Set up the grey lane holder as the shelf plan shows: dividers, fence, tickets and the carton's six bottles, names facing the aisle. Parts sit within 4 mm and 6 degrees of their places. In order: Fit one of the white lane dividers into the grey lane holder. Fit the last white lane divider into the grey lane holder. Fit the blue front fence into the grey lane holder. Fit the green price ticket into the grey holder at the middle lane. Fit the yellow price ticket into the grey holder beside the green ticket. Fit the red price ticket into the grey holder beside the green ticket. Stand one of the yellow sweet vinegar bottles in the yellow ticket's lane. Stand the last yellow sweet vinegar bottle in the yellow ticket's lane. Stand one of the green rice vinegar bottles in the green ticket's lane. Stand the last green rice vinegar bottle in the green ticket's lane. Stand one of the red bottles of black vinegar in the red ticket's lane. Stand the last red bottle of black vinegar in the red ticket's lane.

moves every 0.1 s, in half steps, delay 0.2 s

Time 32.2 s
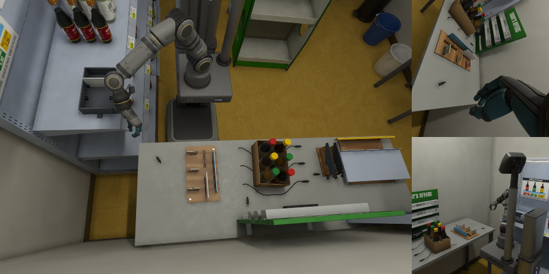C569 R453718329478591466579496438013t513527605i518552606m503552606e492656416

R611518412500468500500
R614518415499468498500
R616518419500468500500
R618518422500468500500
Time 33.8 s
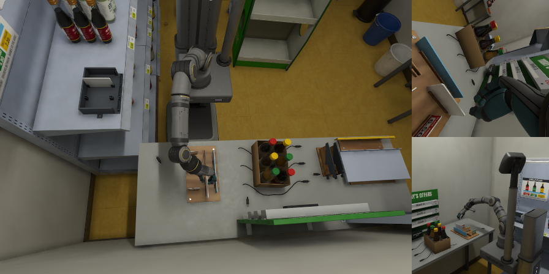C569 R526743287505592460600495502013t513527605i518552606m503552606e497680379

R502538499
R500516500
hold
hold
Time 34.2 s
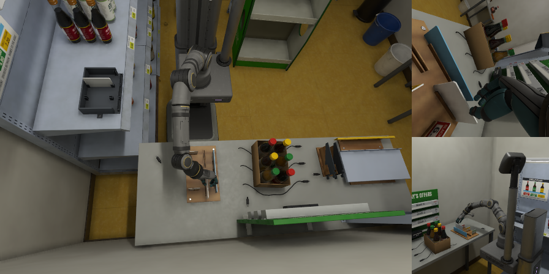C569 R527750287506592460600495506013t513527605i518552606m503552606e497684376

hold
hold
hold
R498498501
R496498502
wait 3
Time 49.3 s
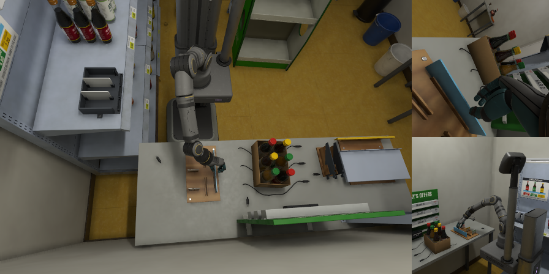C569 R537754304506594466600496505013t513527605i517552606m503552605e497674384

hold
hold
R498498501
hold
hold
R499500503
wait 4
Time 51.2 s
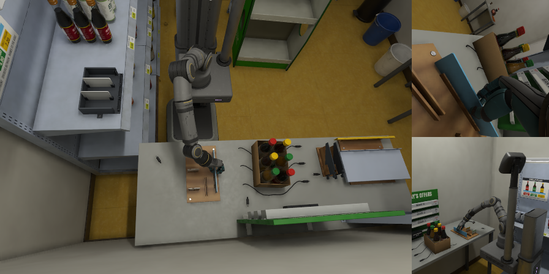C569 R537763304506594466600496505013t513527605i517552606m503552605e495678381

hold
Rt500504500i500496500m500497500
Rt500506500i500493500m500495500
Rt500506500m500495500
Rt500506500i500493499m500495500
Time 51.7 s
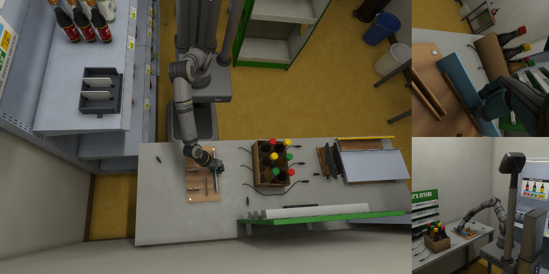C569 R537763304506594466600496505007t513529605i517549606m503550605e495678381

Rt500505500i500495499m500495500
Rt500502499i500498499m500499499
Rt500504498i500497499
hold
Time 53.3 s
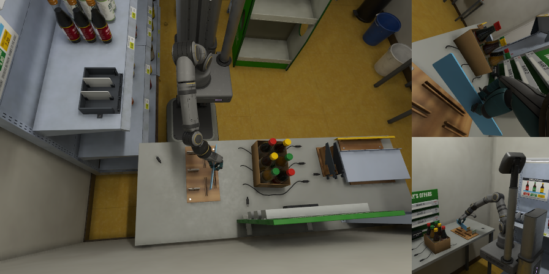C569 R529740307495594467596495471000t513533604i518545606m503547605e499663395

R414470529503550501500
R410474531501550502500
R409476533501550502500
R410478535500550500500
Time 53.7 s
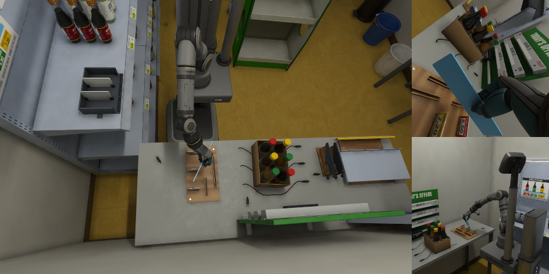C569 R516736311487594470585496448000t513533604i518545606m503547605e502656406

R412478539502550499500
R412478539502550499500
R414478542502550499500
R414478542502550499500
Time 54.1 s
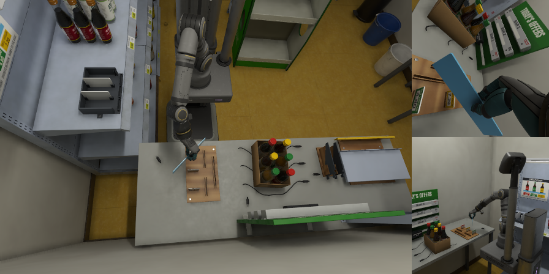C569 R500732318478595476564496424000t513533604i518545606m503547605e506652414

R415480544502550499500
R416478546500550500500
R416478548500550500500
R417478549500550500500
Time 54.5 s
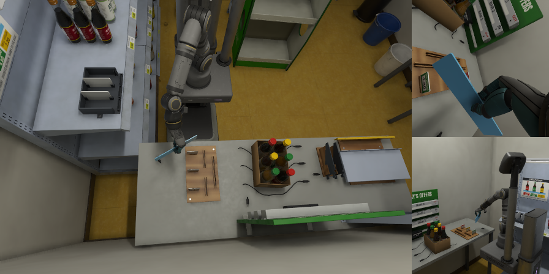C569 R487729325474595483543496410000t513533604i518545606m503547605e510650421

R418478551502550499500
R419480553502550499500t501504499m500499500
R420478555500550500500
R423480556500550500500
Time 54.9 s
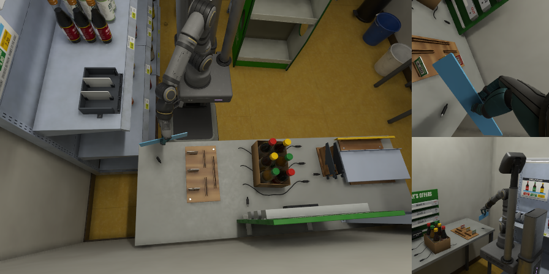C569 R472725334470595492513496401000t513533605i518545606m503547605e514650426

R424478555500550500500
R425478557502552499500
R426478558502552499500
R427478560500552500500
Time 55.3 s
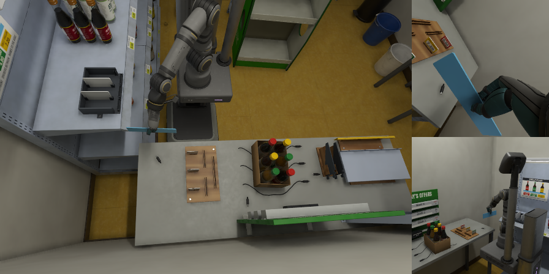C569 R459721344470595501484496401000t513533605i518545606m503547605e517649430

R430478561500550500500
R431478563500550500500
R433478564500550500500
R433478564499552498500
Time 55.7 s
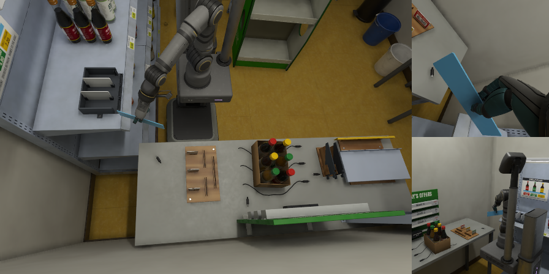C569 R448718355472595509456496410000t513533605i518545606m503547605e520650430

R434478566500550500500
R437478567500550500500
R438478568500550500500
R439478567500552500500
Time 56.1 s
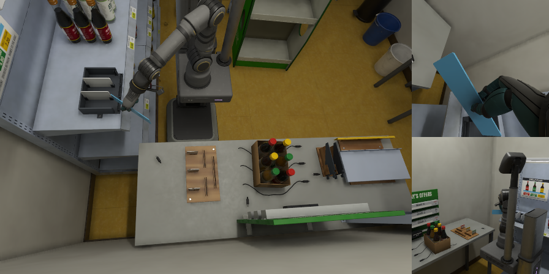C569 R438715365475596516435496424000t513533605i518545606m503547605e521650430

R442478568500552500500
R442478568500550500500
R446478571500550500500
R448480570500550500500
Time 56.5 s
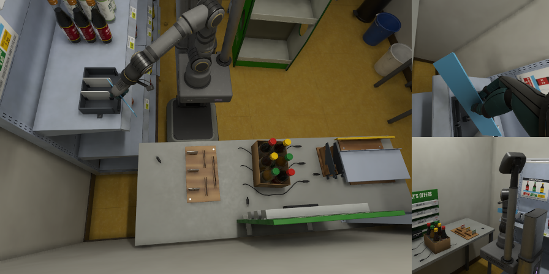C569 R428711378482596522414496449000t513533605i518545606m503547605e520650428

R450486571500550500500
R452494570500548500500
R457510561500546500500
R465524551500540500500
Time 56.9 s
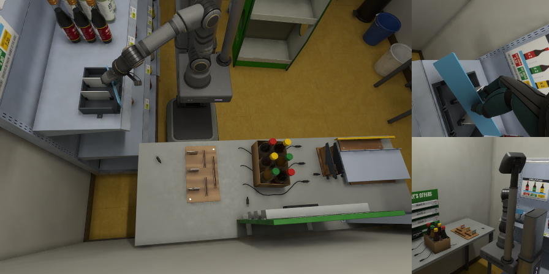C569 R421709388488596526404496472000t513533605i518545606m503547605e516649427

R478536533500532500500
R488540517500524500500
R496530506
R500516500501508502500
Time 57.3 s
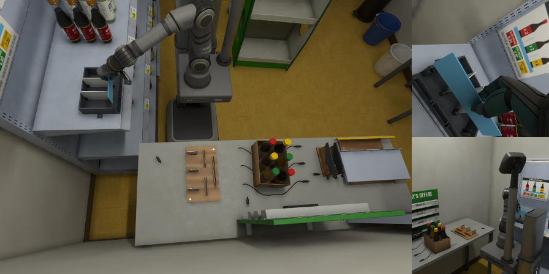C569 R416714396494596527400496493000t513533605i518545606m503547605e510650427

hold
hold
R499500498
hold
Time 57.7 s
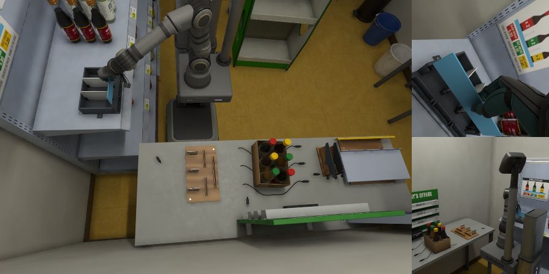C569 R416715396494596528400495495000t513533605i518545606m503547605e509650427

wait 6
R501500497
hold
hold
hold
R494510496496504506500
R490520494494506510500
R490524494494506510500
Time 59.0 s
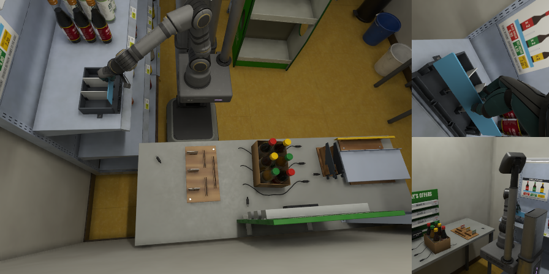C569 R416716395494596527400495496000t513533605i518545606m503547605e509650427

R494522496
R496514502
R498508505503500501500
R501510502509500500500
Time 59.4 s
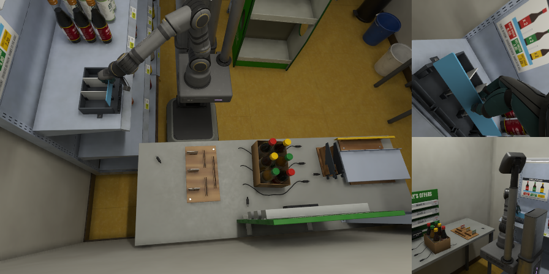C569 R414720395490596525400490498000t513533605i518545606m503547605e507650427

R500512496513500500500
R500512491513500500500
R501510493
R500506496
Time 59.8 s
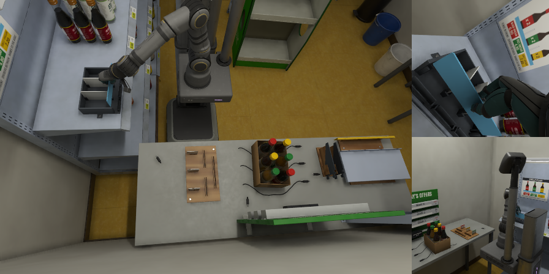C569 R414721395490595530400490498000t513533605i518545606m503547605e505650426

hold
hold
hold
hold
hold
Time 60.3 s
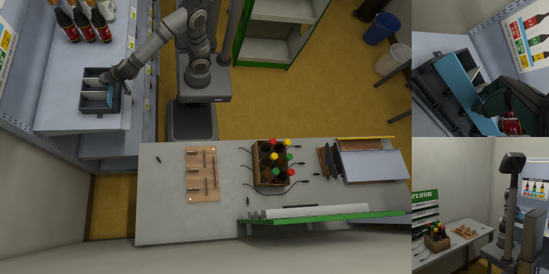C569 R414722395490594532400490498000t513533605i518545606m503547605e504651426

hold
R500500500501498502500
R500502500
R500508500
R500514500
R499520498
R499526498
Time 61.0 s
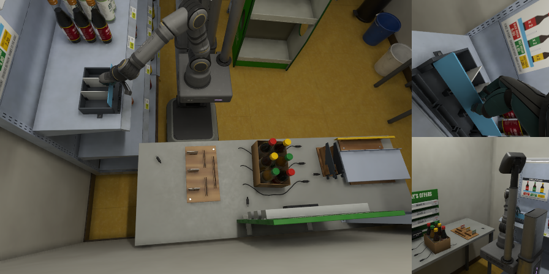C569 R414724395489594532401490497000t513533605i518545606m503547605e504651426

R499530498
R501534497
R502534499
R502532499
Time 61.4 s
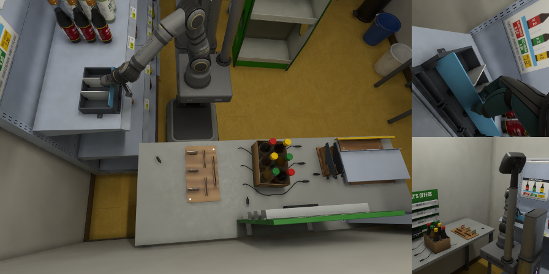C569 R414729395489594532401490497000t513533605i518545606m503547605e502651426

R500522500
R499512498498500501500
hold
hold
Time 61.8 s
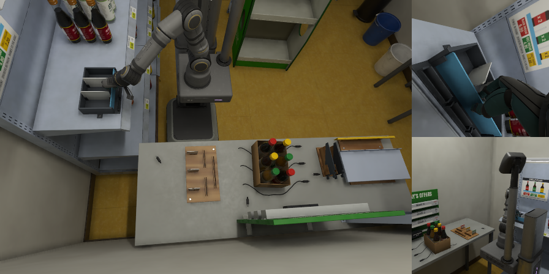C569 R414732395489594532401489497000t513533605i518545606m503547605e500651425

hold
Rt501503499
Rt500501500i500499500
Rt500499500i500501500m500501500
Rt500499500i500502500m500502500
Rt500498500i500502500m500503500
Rt500497500i500503500m500503500
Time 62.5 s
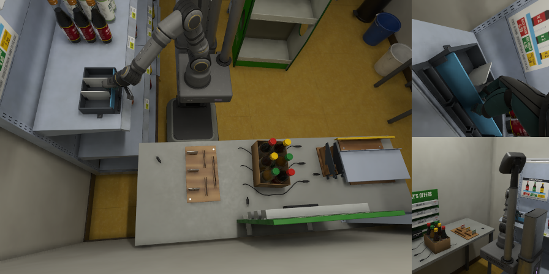C569 R414732395489594531401489497003t513532605i518546606m503548605e500651425

Rt500495500i500507500m500505500
Ri500506500m500503500
Ri500503500
hold
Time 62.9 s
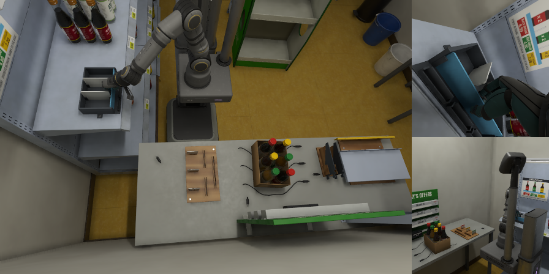C569 R414732395489594531401489497012t513527605i518552606m503552605e500651425

hold
hold
R502494499
R502474499
R500450500
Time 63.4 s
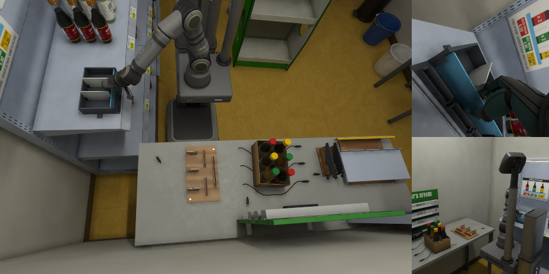C569 R414732395489594531401489497013t513527605i518552606m503552605e500651425

R499430498
R499424498
R501444497
R501468497
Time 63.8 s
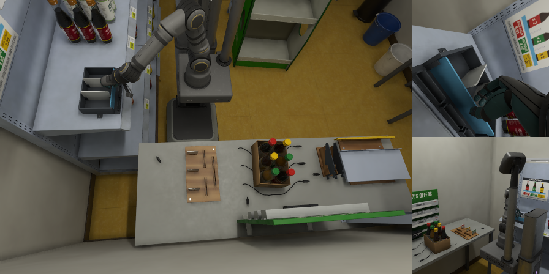C569 R414723395489594531401489497013t513527605i518552606m503552605e505650426

hold
hold
hold
hold
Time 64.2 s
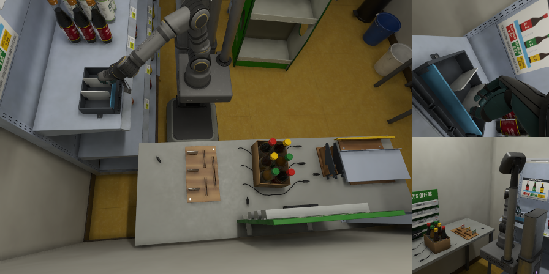C569 R414719395489594531401489497013t513527605i518552606m503552605e506650426

Rt500499500i500502500
Rt500491502i499511502m501494495
Rt500478502i498524502m501485480
Rt500469499i496531498m502484466
Rt501472497i496525496m501492466
hold
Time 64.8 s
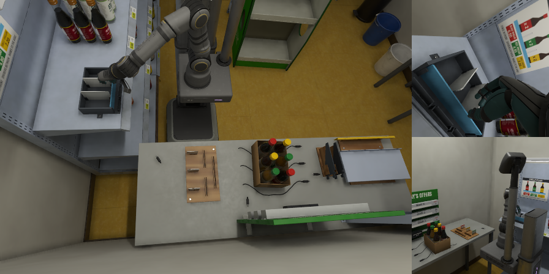C569 R414719395489594531401489497029t512513607i517570608m504541592e506650426

Rt500491498m500501491
Rm500500496
Rm500500498
R506496490502496499500t500506501i500494501
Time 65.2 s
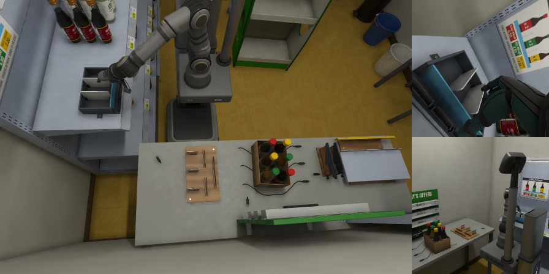C569 R414719395489594531401489497059t513490603i513588604m505536563e506650426

R520488472502488499500t500511501i500488501
R540490449503476501500t500513501i500488501
R558498427501466502500t500512500i500492499
R573512413502458499500t500511500i500492499
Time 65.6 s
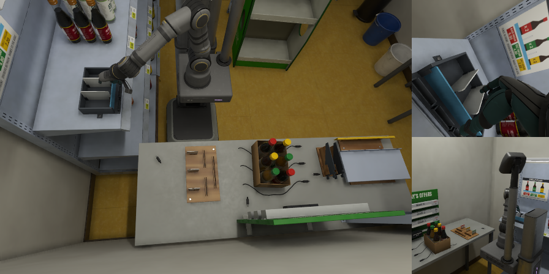C569 R417718391487594531401489491044t513500605i513576606m505536562e508650426

R583520406502454499500t500512500i500490500
R589524405502452499500t500512500i500488500e543500497
R595526407502452499500t500510500i500488500
R596528410502452499500t500508500i500487500
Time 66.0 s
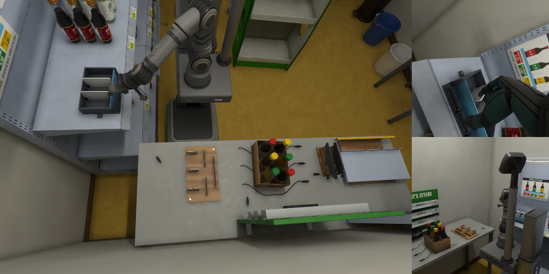C569 R430720377479594528406489467024t513513605i513565606m505536562e515650426

R600528413502452499500t500509500i500494500
R602526417500452500500t500504500i500495500
R605526420500452500500t500504500
R606526421500452500500t500502499i500495499
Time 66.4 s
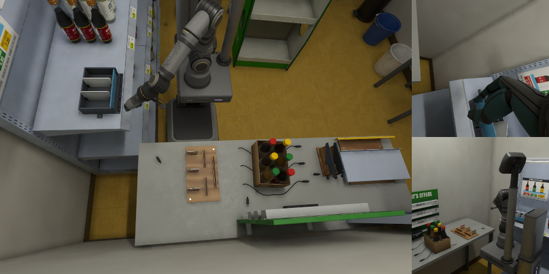C569 R448725360471593521421489440009t513523605i513554606m505536562e520650427

R608528425502452499500t500510497i501489496m500500498
R610528428502454499500t500502499i500498499m500501500
R613526431502452499500t499500501i499503501m500500501
R615526435500452500500t500497501i499506502m500500501
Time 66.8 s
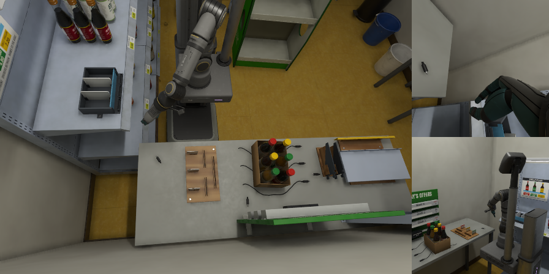C569 R463729349467593515437490423000t513529603i514546603m505537561e523650427

R615526439500452500500t500499501
R615528444500452500500
R617530447500452500500
R615538453503452501500
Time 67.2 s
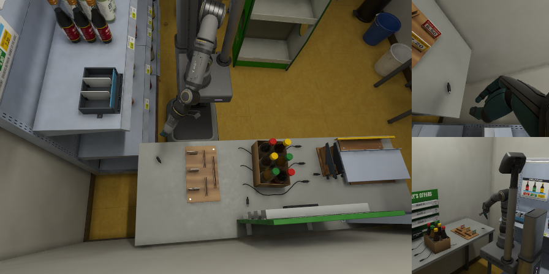C569 R485734338463593504464490407005t513526605i513552605m505537562e522650426

R615548457501452502500
R602562463500454500500e393514441
R585578469500458500500
R561584479499466498500
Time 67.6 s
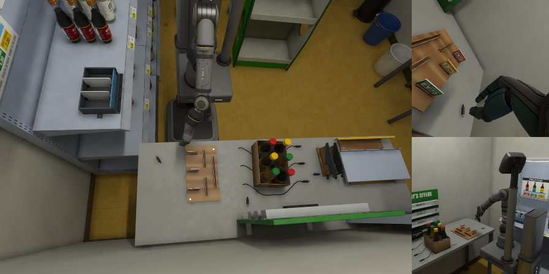C569 R501741332462592497487491401005t513527605i513552605m505537562e511650421

R538582486498472501500
R520564495498482501500
hold
R502514499
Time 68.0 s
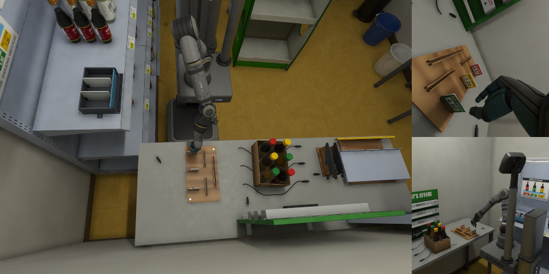C569 R509754329463592490503491400005t513527605i513552605m505537562e496657408

R497504499500498500500
hold
hold
hold
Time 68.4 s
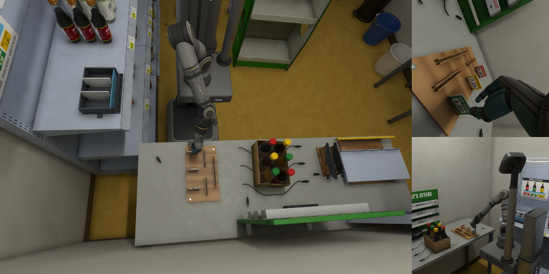C569 R510756329463592489505490401005t513527605i513552605m505537562e494658407

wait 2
R502510499
R504522498
R504530498
R504530498
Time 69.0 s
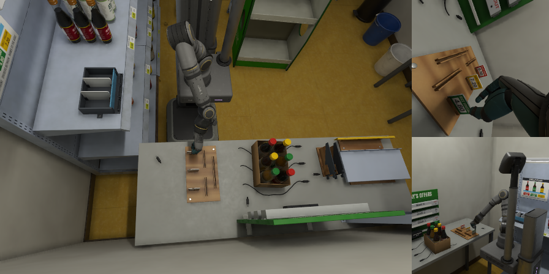C569 R510757329463592489505490401005t513527605i513552605m505537562e493659405

R500524500
R500520500
hold
hold
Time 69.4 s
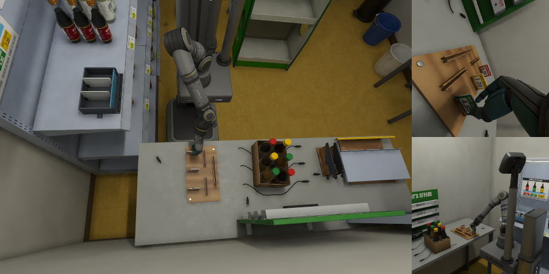C569 R510761329463592489505490401005t513527605i513552605m505537562e491662402

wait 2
Rt500504500i500497500
Rt500506500i501495500
hold
Rt500505500i501495500
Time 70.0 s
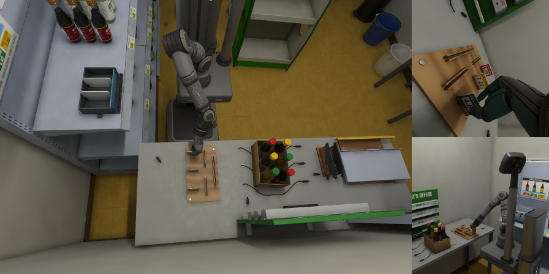C569 R510762329463592489505490401001t513529605i513550605m505537562e490662401

Rt500505500i500495500
Rt500505500i500495500
Rt500503499i500497499m500500499
Rm500500498
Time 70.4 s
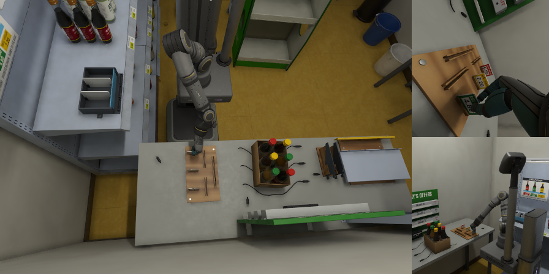C569 R510762329463592489505490401000t513534605i514546606m505537562e490662401

Rm500500498
R499500498m500500498
hold
hold
